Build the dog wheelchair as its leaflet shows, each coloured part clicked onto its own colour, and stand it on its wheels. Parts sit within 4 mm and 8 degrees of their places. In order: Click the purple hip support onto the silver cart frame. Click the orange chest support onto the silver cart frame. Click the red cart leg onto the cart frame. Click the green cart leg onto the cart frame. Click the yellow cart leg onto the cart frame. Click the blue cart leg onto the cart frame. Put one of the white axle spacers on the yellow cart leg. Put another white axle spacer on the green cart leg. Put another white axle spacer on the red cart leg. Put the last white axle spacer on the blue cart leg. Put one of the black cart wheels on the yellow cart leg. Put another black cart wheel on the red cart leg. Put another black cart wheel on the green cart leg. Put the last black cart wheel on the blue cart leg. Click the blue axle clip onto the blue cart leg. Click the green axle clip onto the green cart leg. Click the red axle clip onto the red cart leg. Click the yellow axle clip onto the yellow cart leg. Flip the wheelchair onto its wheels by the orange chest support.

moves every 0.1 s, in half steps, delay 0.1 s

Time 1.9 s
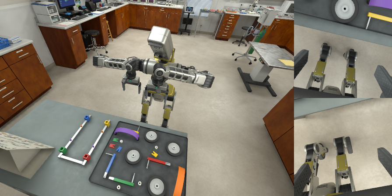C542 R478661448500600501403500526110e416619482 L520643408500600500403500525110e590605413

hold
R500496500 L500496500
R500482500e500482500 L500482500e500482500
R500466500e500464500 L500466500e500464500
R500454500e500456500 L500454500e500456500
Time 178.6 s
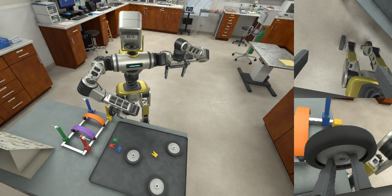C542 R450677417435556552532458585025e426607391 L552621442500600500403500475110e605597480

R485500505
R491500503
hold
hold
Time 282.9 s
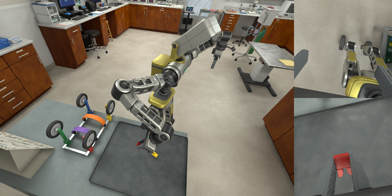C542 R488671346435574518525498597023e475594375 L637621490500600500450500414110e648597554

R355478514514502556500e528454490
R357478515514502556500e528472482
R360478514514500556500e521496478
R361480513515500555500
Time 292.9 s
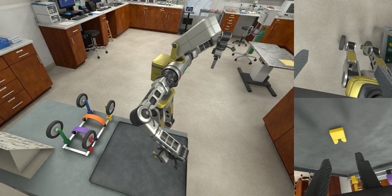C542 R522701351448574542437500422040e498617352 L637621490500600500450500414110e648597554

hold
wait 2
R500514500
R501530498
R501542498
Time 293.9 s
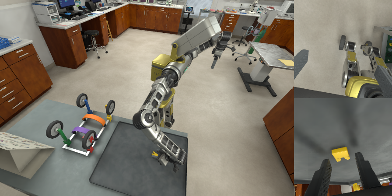C542 R522712351448574542437500423040e502623350 L637621490500600500450500414110e648597554

hold
hold
R500502500500500500460
hold
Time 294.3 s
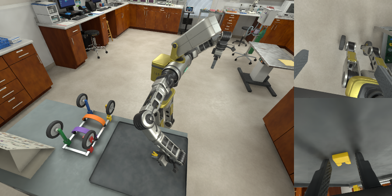C542 R522712351448574542437500423040e502623350 L637621490500600500450500414110e648597554

hold
hold
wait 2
R499488502
R505474503
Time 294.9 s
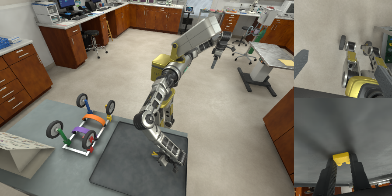C542 R522712351448574542437500423023e502623350 L637621490500600500450500414110e648597554

R530466510496504500500
R560468522493508500500
R593480534491512499500
R615490543487514499500e550536485
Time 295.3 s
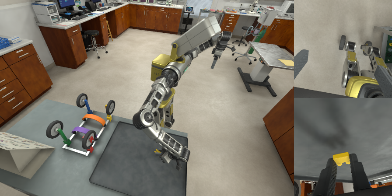C542 R531706354450576541434497425023e504624350 L637621490500600500450500414110e649597554

R623488546483514501500e563538484
R623480546478512500500e569534485
R618472545476512501500e573536490
R617464544471512500500e581530493
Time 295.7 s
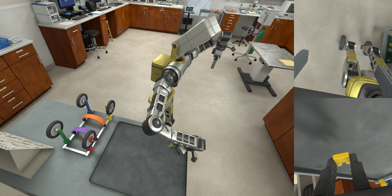C542 R558702364453581535427487433023e519632347 L637621490500600500450500414110e649597554

R613454542465514499500
R608444539459516497500
R600434536451520495500e601482498
R594424532442522491500e610446499
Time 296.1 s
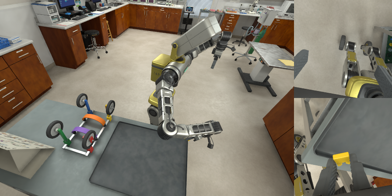C542 R582691373457589515421470447023e540633346 L637621490500600500450500414110e648597554

R579418522437524488500e604424505
R563418512434526484500e591414514
R548420503435528479500e577404521 Le498494503
R537422495437528476500e564398527
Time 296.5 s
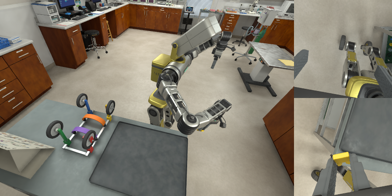C542 R599671377467590473409462485023e560615349 L637621490500600500450500414110e648596555

R526422489439528473500e547398530
R521420485441528469500e537396538
R514424483446526470500e527392546
R509432482452522471500e518398550
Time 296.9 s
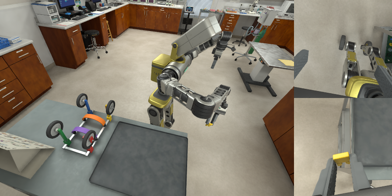C542 R604656375475579444403480514023e569592357 L637621490500600500450500414110e648597554

R506446487465516477500e508420543
R501464491478510483500e503446533
R500482496e499474516
R501494498497502498500
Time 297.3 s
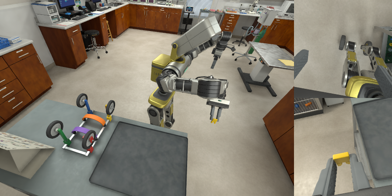C542 R604646372480567429404500527023e570579364 L637621490500600500450500414110e648597554

hold
hold
hold
B500500497
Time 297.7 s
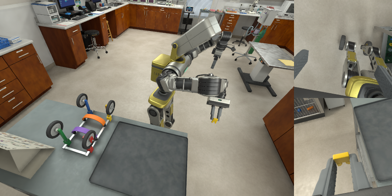C542 R604646372479567428404500527023e570579364 L637621490500600500450500414110e648597554

B500500491
B500500483
B500500476
R498500499 B500500469
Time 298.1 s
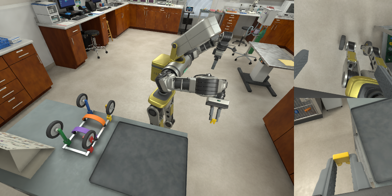C542 R600646369476567429405500532023e565579363 L638621486500600500446500416110e652597550

B500500463
B500500457
L499500497 B500500451
B500500446
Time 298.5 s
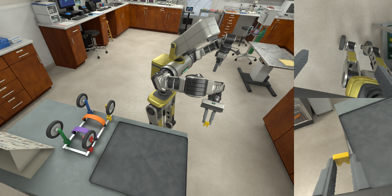C542 R586646364467567433410500544023e551579362 L639621475500600500435500424110e661597536

R498500499 B500500441
B500500436
B500500431
B500500427
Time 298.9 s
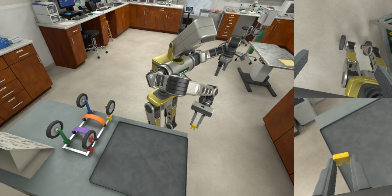C542 R564646359455567441420500560023e529579364 L638621457500600500422500438110e671597513

B500500424
B500500422
B500500420
B500500418
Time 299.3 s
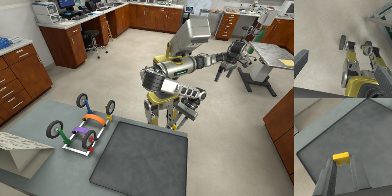C542 R537646358442567453437500577023e504579372 L632621437500600500409500458110e678597483

B500500416
B500500416
B500500416
R499500502 L500500500 B500500417
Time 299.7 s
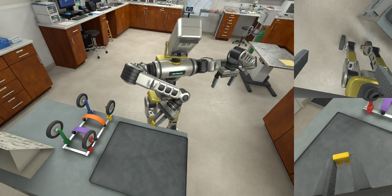C542 R509646365432567469458500591023e480579387 L620621417500600500402500482110e676597450

B500500418
R500500500 B500500420
B500500422
B500500425
